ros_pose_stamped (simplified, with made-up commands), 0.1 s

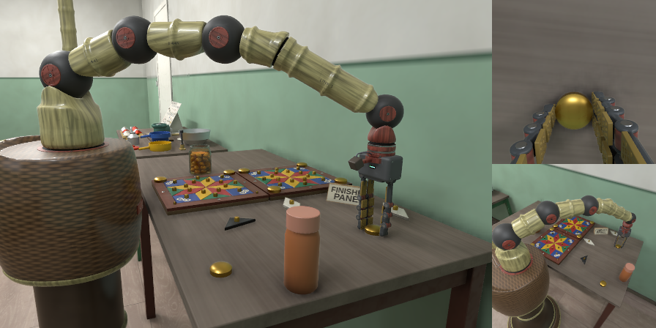R 828 -197 23, 0 0 -100, -45 89 0, 43. Base. Camera 456 -997 371, 6 97 -23, 100 -6 0
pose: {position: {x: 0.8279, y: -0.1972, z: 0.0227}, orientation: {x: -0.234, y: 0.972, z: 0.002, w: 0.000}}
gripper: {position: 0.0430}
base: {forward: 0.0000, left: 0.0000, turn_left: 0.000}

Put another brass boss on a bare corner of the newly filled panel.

pose: {position: {x: 0.8277, y: -0.1973, z: 0.0264}, orientation: {x: -0.234, y: 0.972, z: 0.002, w: 0.000}}
gripper: {position: 0.0334}
base: {forward: 0.0000, left: -0.0001, turn_left: 0.000}
